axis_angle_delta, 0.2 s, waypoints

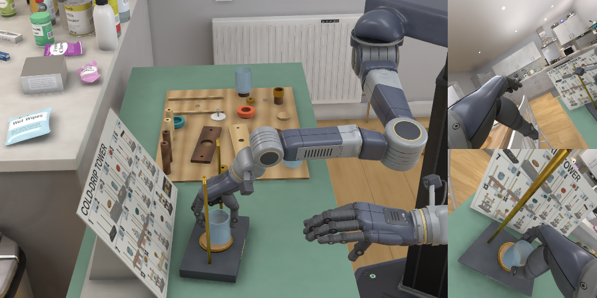R 560 -401 90, 0 0 -100, 34 -94 -1, 52, tips 15 11 125, 24 78 126, 6 78 126, -11 43 56, -22 42 51. L 712 -66 288, 26 -68 -69, -43 56 -71, 96, tips 15 12 123, 21 -106 124, 4 -106 125, -13 -107 122, -28 -104 102. Base. Camera 1501 203 1013, -72 -44 -54, -50 86 -3

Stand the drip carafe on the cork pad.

right position: 0.2 -0.7 0.0; rotation: -0.25 -0.97 0.04 0.2; gripper: 3.7; thumb: 0.0 1.1 -0.1; index: 0.0 -0.5 0.0; middle: 0.0 -0.5 -0.1; ring: 0.0 0.0 0.0; little: 0.1 -0.1 0.1
left position: 0.0 0.0 0.0; rotation: 0.90 -0.40 -0.17 0.1
base: 0.0 0.0 0.0
